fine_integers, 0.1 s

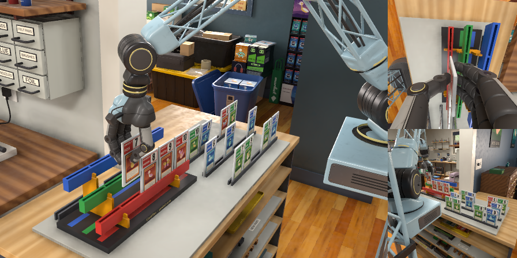R 652 442 236, 8 -2 -100, 99 -8 9, 0, tips 0 -13 175, 30 9 178, 0 9 178, -30 10 178. Base. Camera 92 1245 743, 39 -83 -40, -89 -45 5
65173,44153,23636,22557,20837,790,0,0,-1340,17545,3034,879,17782,0,950,17759,-3034,985,17756,0,0,0

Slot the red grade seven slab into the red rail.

65193,43918,19749,22562,20841,906,0,0,1464,15949,3034,-908,16983,0,-519,17024,-3034,-690,16981,-5,0,1
